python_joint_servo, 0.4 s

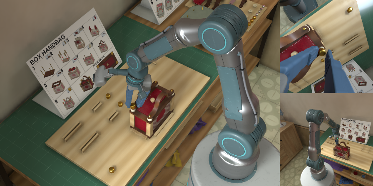R joints -10 14 126 10 33 41, 460 99 176, 11 12 -99, 63 76 16, 25. Torso joints 176. Camera -260 774 1404, 45 -46 -76, -71 -70 0
arm.servo_j([-0.170, 0.244, 2.200, 0.182, 0.578, 0.719])
arm.gripper.move(0.025)
torso.move(0.176)

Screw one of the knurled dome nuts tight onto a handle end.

arm.servo_j([-0.145, 0.289, 2.131, 0.235, 0.748, -0.264])
